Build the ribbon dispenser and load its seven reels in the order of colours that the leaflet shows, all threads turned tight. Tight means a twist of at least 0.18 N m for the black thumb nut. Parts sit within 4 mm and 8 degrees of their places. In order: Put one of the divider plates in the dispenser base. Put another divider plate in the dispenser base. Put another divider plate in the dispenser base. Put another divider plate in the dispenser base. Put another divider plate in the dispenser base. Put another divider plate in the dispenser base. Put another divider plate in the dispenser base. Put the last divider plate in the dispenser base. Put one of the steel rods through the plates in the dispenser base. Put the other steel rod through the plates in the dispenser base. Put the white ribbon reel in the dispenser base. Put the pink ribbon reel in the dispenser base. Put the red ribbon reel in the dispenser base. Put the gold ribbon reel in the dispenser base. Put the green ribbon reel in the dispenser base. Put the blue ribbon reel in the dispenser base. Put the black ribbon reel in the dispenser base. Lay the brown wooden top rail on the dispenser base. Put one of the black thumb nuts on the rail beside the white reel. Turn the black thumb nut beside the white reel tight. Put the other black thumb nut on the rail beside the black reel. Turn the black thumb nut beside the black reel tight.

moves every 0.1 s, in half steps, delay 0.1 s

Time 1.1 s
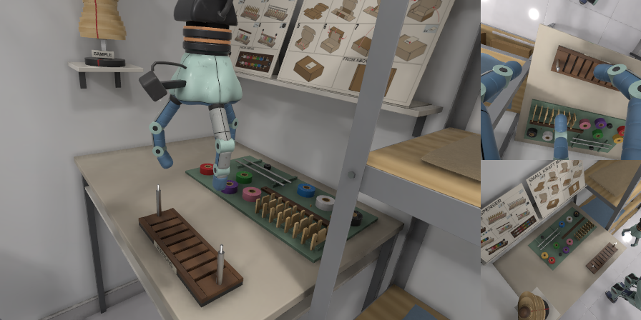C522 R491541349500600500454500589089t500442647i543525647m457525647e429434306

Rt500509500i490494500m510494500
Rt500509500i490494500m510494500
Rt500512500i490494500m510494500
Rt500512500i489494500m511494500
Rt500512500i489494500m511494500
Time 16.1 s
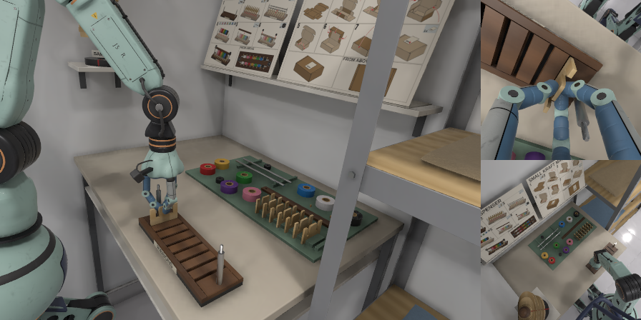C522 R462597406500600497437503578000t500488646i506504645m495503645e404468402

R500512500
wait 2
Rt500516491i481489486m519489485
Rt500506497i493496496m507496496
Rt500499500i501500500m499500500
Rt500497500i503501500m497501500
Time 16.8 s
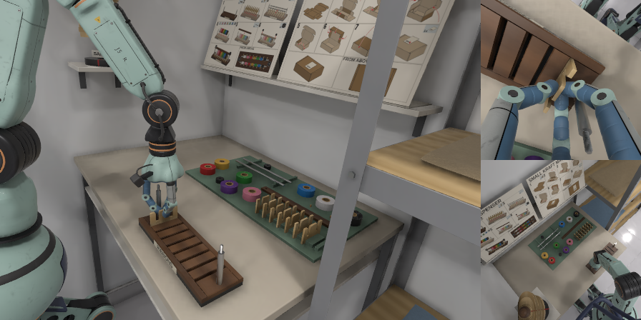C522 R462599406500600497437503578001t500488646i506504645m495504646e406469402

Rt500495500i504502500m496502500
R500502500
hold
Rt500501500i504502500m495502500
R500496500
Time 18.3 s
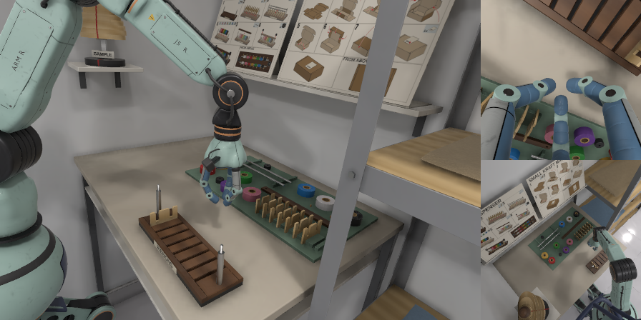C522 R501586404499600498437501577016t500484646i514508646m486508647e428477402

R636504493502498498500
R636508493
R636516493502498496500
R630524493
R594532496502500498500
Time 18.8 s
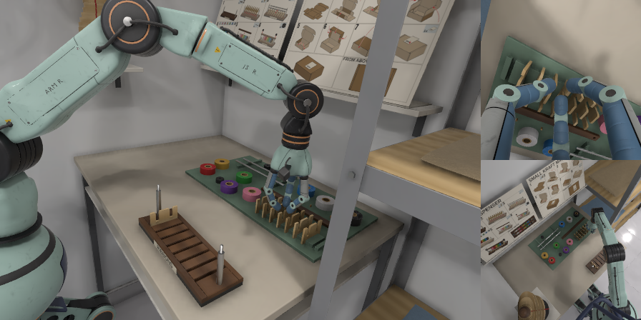C522 R538588402499600499435500576016t500484646i514508646m486508647e455500400

R558536497
R526524500
hold
hold
hold
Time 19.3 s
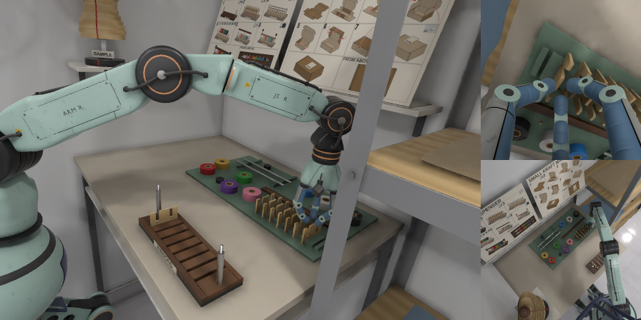C522 R552594402500600500435500576016t500484646i514508646m486508647e467517398

R502508500
R502518498
R502524498
R500522500t500504501i496497500m505497500
R500514502
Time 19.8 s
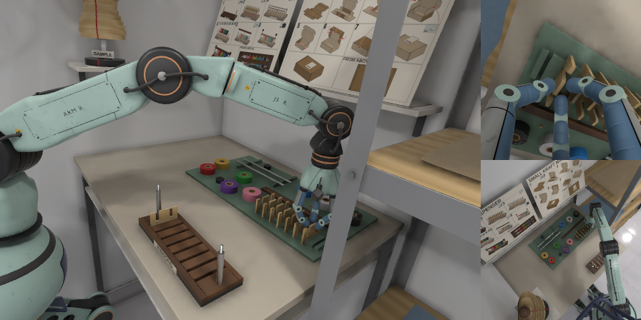C522 R553597401500600500435500576016t500484646i514508646m486508647e467517398

Rt500504500i496497500
Rt500504500i495497500m505497500
Rt500501500i499500500m505496500
Rm505496499
Rt500507496i494495496m506495495
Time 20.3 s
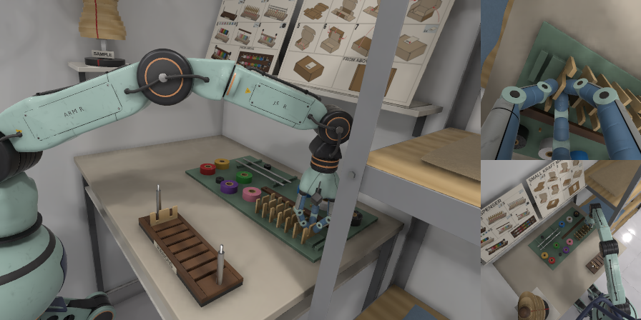C522 R553599402500600500435500576006t500487648i509506647m492506648e467518399

Rt500516492i483490489m516490488
Rt500523486i475485481m523485480
Rt500523485i475485479m524484479
Rt500523486i476485480
Rm524484479
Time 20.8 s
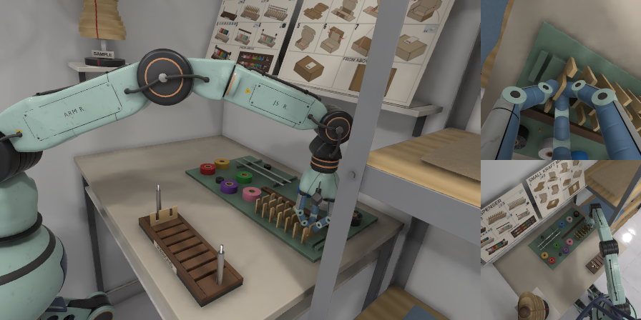C522 R553599402500600500435500576000t500489646i506505645m495504646e467518399

R500496500
R498480500
R492460499
R464444499
R434438499
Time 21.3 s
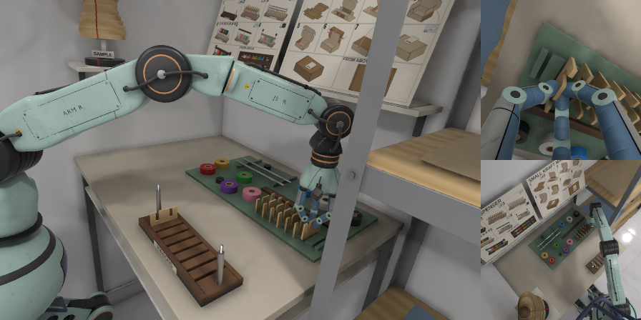C522 R552595401500600500435500576000t500490646i505505645m495505646e466516398

R407446498
R391460497500502500500
R383474498
R382484500500502502500
R382492500
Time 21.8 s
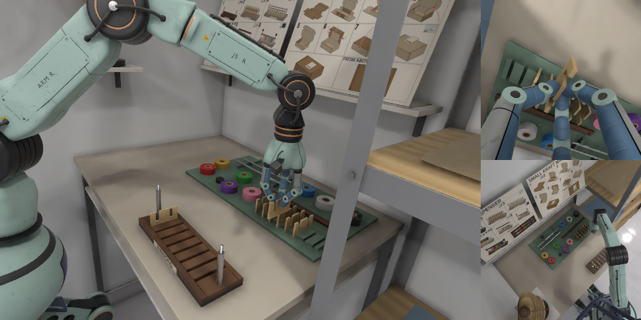C522 R528582401502600500436501577000t500490646i505505645m495505646e445489400

R379496498500502502500
R381502498
R381506498498502502500
R381512498
R383516498500502502500
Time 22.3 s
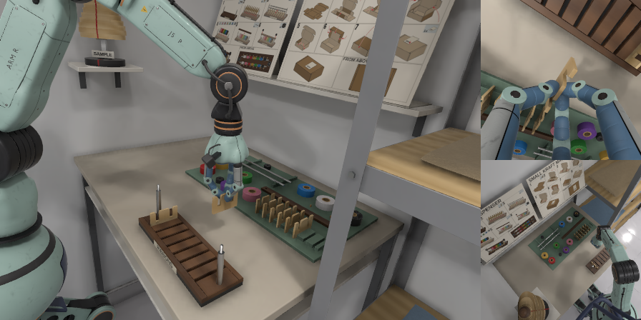C522 R496582400502600500437501578000t500490646i505505645m495505646e420473401

R387526497
R395536497
R428542498
R462540501
R486528501
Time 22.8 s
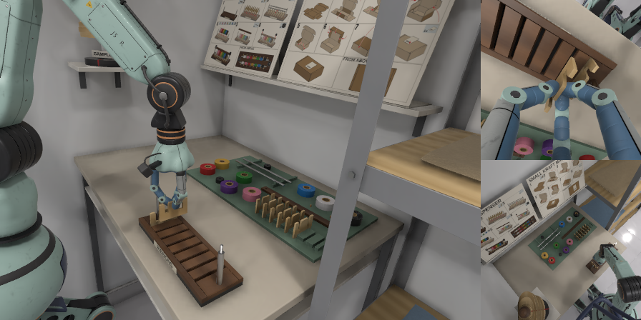C522 R468589399502600500438501578000t500490646i505505645m495505646e403468401

hold
hold
hold
R502508500496500500500
R504516502492500501500
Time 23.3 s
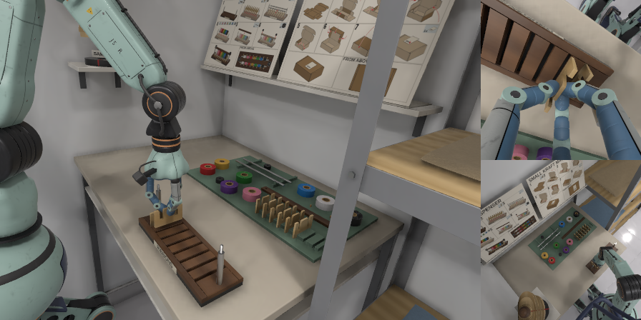C522 R466593400501600500438500578000t500490646i505505645m495505646e404468401

R504516504
R502510502498500500500
R500508500
R500512500
R500514500
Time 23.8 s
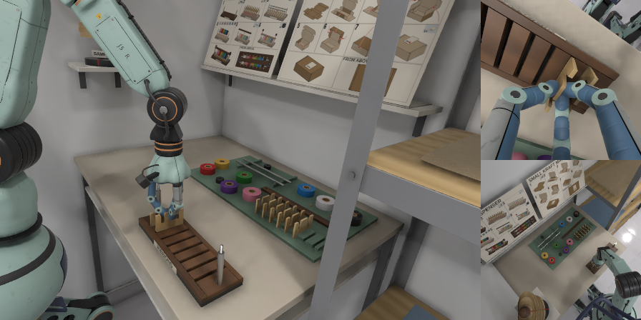C522 R467596400501600496438503578000t500490646i505505645m495505646e407469401

R500512500
R500508500
hold
hold
Rt500512494i487492492m513491491
Rt500501500i499500500m501500500
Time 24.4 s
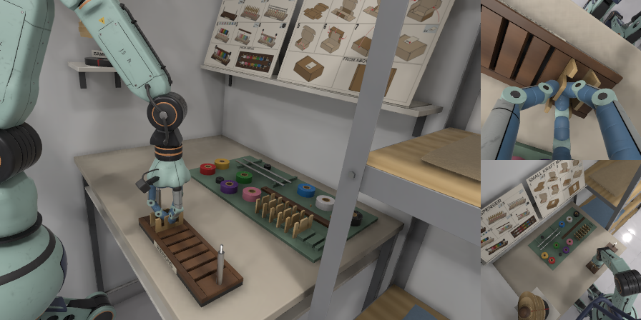C522 R467599400501600496438503578000t500490646i505505645m495505646e409470402

Rt500498500i502501500m498501500
Rt500496500i503502500m497502500
Rt500495499i505502499m494503499
Rt500495499i505502500m494502500
Rt500498500i505501501m494501501
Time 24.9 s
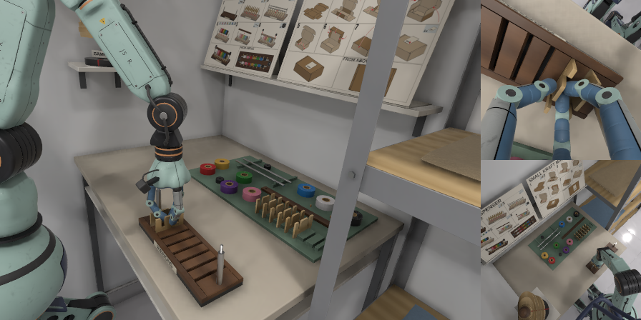C522 R467599400501600496438503578010t500484646i509507645m491507646e410470402

hold
R500490500i502500501
R500472500
R522458500t500501500
R560454503
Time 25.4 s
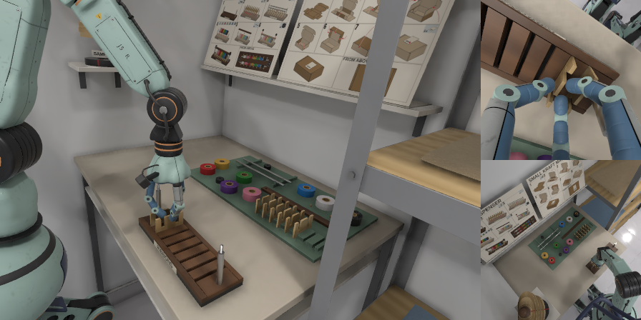C522 R467595400501600496438503578016t500483647i513508646m486508647e407469401

R593460508
R615472511502498500500
R625482510
R627490510502498500500
R627494510502498500500
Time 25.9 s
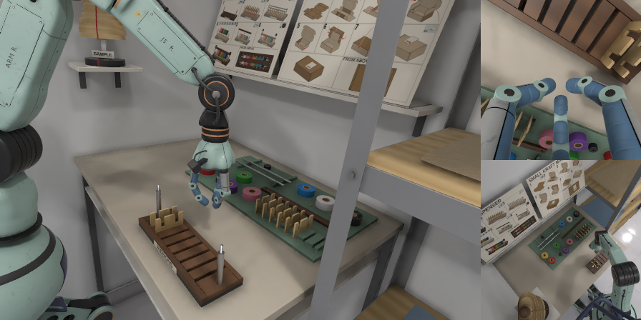C522 R495587402500600497437502578015t500484647i513508646m486508647e420473402

R627500510
R625504510502498498500
R627508510504498498500
R625512510
R625520510502498498500
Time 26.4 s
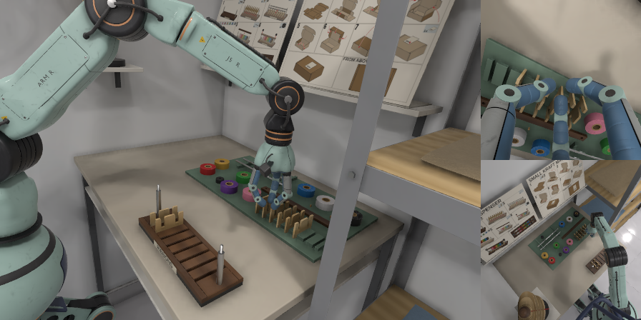C522 R529587405499600499436500577015t500484647i513508646m486508647e446490402

R601528508
R563536505
R530528504
R512514501
hold
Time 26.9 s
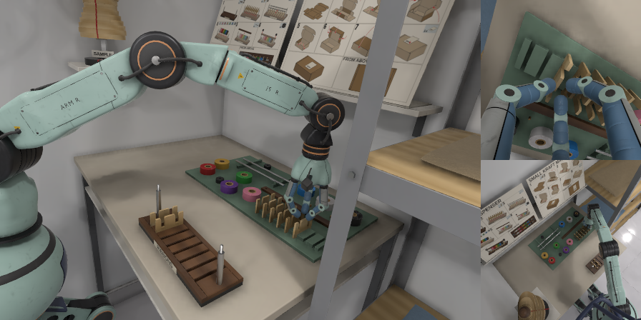C522 R548594406500600500435500576015t500484647i513508646m486508647e463511401

hold
hold
R500508500
R500518502
R500524502
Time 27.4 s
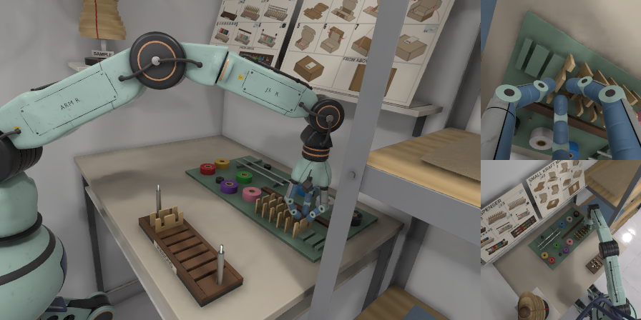C522 R548595406500600500435500576015t500484647i513508646m486508647e463511401

R500524500t500505500i496498500m505497500
R500514500
R500504500t500505500i496498500
Rt500500499i496497500m505497499
Rt500501499i500499500m502499499
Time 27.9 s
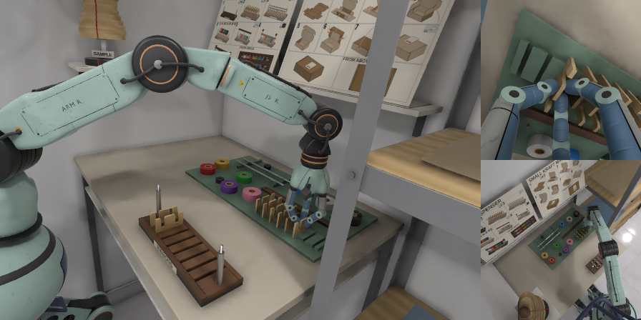C522 R548599407500600500435500576008t500488647i510507647m490506647e464513401

Rt500510495i490494494m511493493
Rt500519490i482489486m519488486
Rt500523486i475485479m525484479
Ri478485481
Rt500521487i478486482
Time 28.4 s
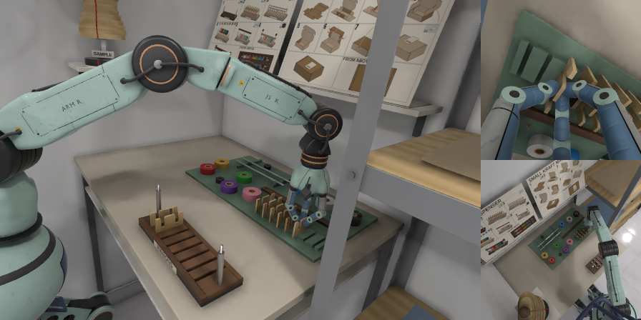C522 R548599406500600500435500576001t500490646i506505644m495505645e464513401

R500496500
R498478500
R490458499
R461442493
R429438488
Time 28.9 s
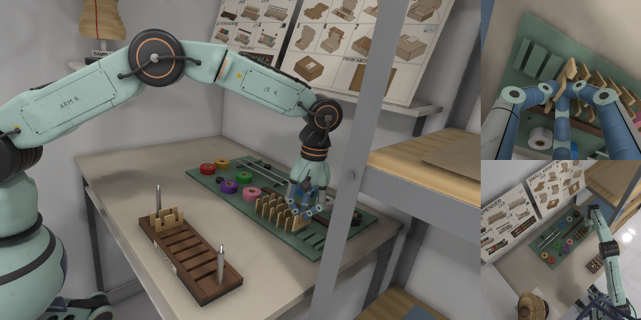C522 R547593406500600500435500576000t500490646i506505644m495505645e463510401

R402446484
R388466483500502502500
R382482482
R376490480500502502500
R376498480500504502500
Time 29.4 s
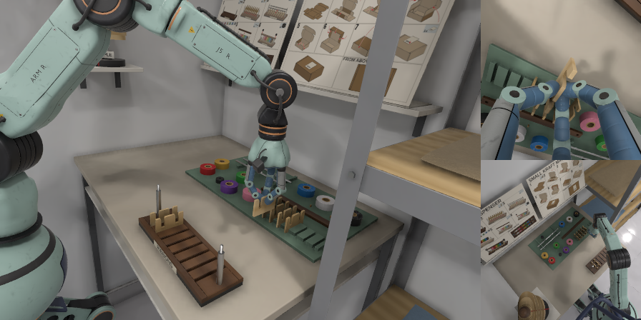C522 R519583402501600500436501577000t500490646i506505644m495505645e441486401

R376504480
R380510480
R382516480500502502500
R382524482
R386530481
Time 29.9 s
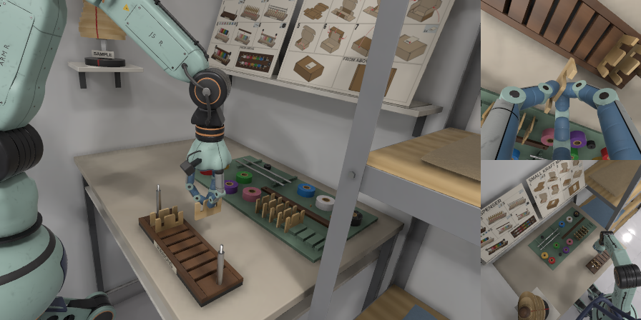C522 R486585396501600501438500578000t500490646i506505644m495505645e417472400

R419536487
R455536494
R482526497
hold
hold
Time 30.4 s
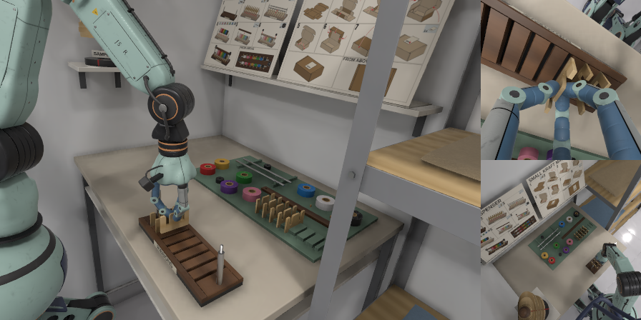C522 R471593394501600501438500578000t500490646i506505644m495505645e408469400

hold
R502510500496502500500
R504518502492502499500
R502516502
R500510500
R500510500
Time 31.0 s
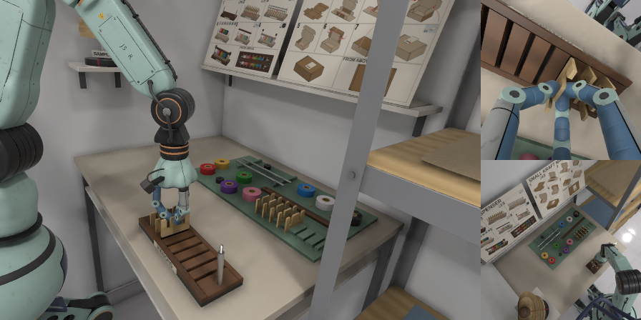C522 R471595394501600497438503579000t500490646i506505644m495505645e410470400

R500512500
R500514500
R500512500
R500506500
R500502500
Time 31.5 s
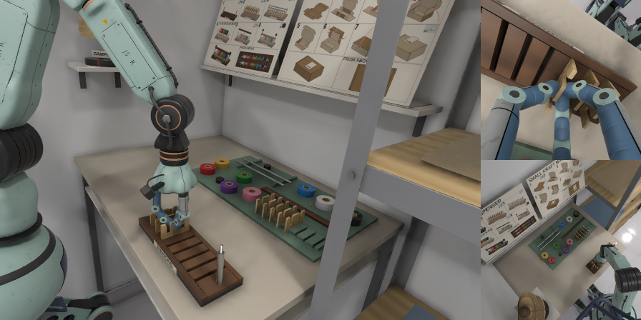C522 R471599394501600497438503579000t500490646i506505644m495505645e413470401

hold
hold
Rt500511494i488492492m512492491
Rt500500499i499500500m501500500
Rt500498500i502501500m498501500
Rt500496500i503502500m497502500
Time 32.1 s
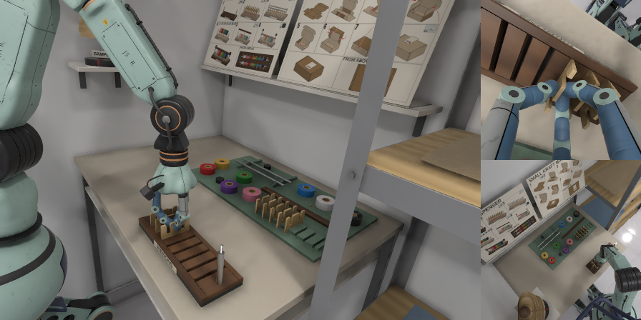C522 R471599394501600497438503579003t500488646i507506645m494506645e413470401

Rt500496500i503502500m497502500
Ri502501500m497501500
Ri503501500m496502500
Ri504501501m495501501
R502490500t500499500i504501501m495501501
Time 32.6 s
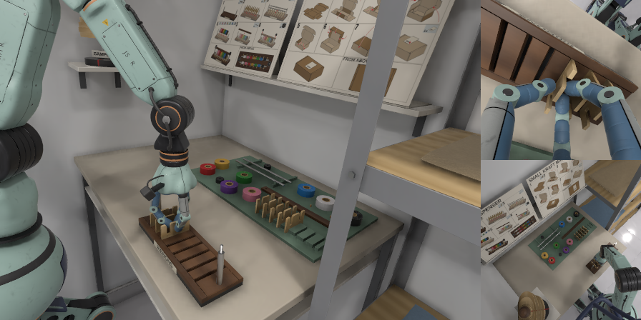C522 R471599394501600497438503579012t500484646i510508645m490508645e413471401

R504472500i504501501
R529460506t500501500i500499500m501498500
R570458516t500505498i494496497m506496497
R604468525502498500500t500501499i498499499m502498499
R623478532t500505498i493496497m507496497
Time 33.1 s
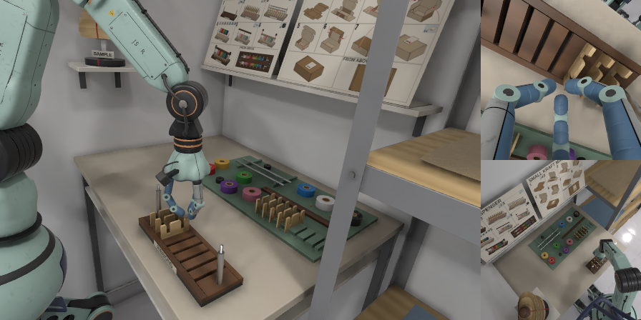C522 R481591396501600497438503579010t500486645i511507645m489506645e413470401

R631484531502498500500t500499501i501500501m500500501
R633490531502496500500t500503499i497498498m504498498
R633496531502496500500t500496502i505503503m494503503
R631500531502498500500t500497502
R629506531502498500500
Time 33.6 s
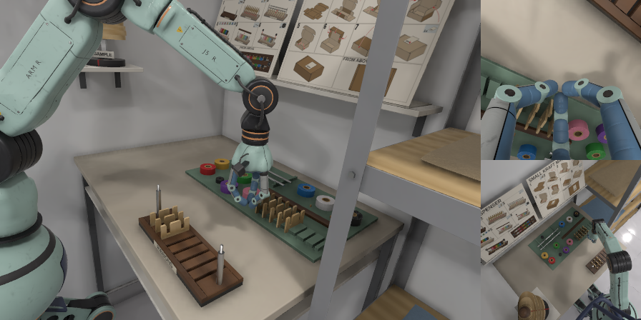C522 R517587405500600498436501577008t500486645i510506645m490505645e436483402

R629514531502498498500
R609524527502498498500
R572534516
R537530507
R514516503
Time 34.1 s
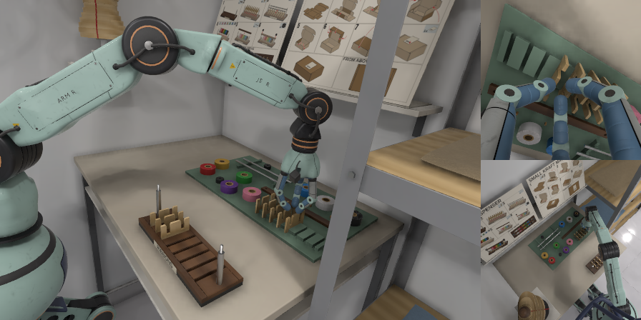C522 R543593411499600499435500576015t500484647i513508646m486508647e459505404

hold
hold
hold
R500508500
R500518500502500500500
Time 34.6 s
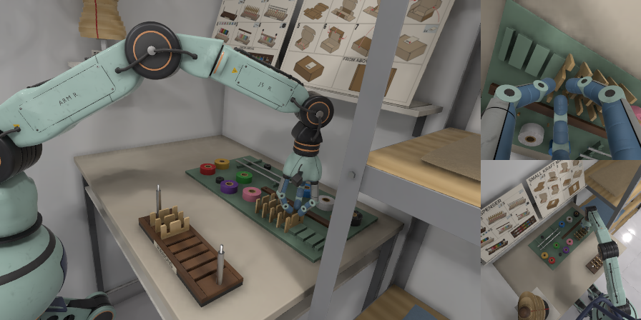C522 R544594411500600499435500576015t500484647i513508646m486508647e460507404

R500524500
R500522500t500506500i496498500m505498500
R500514500
Rt500506500i496497500m505497500
Rt500501500i496497500m505497500
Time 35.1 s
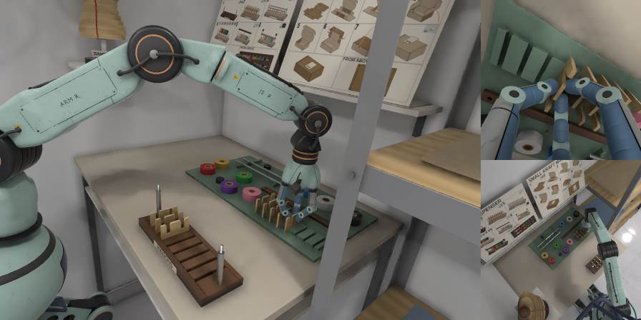C522 R544599412500600500435500576009t500488647i511507647m490507647e461509404

Rt500500499i500499500m505496499
Rm506496499
Rt500511495i490494494m509493494
Rt500520490i480488486m518488486
Rt500526485i473484479m523484479
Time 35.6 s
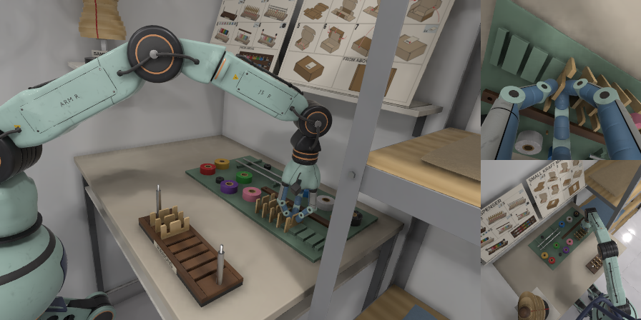C522 R544599412500600500435500576003t500488647i508505646m495505647e461509404

Rm523484479
R500496500
R498480500t500523486
R492462497m524484478
R465448489
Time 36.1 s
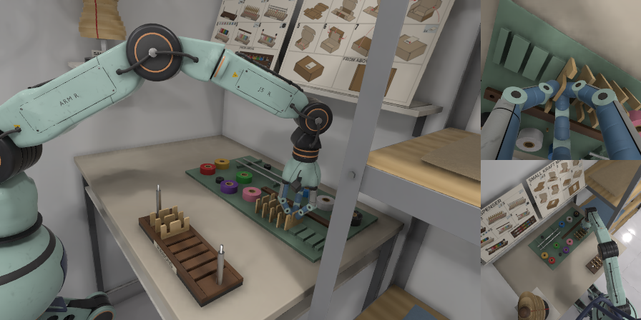C522 R544596411500600500435500576000t500490646i506505645m495505646e461508404

R434444477m524484479
R409452469500502500500
R397464466
R393476463
R391486463498502502500
